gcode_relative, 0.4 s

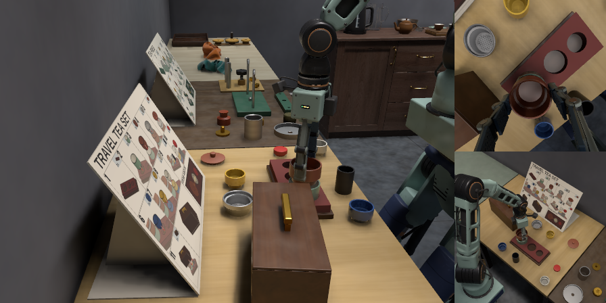R 422 74 110, 0 0 -100, -50 -87 0, 71. Base. Camera 659 846 518, -7 -90 -43, -100 8 0

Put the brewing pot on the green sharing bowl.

G91 G1 X-0.3 Y0.4 Z-17.0 A0.0 B0.0 C0.0 S61.4
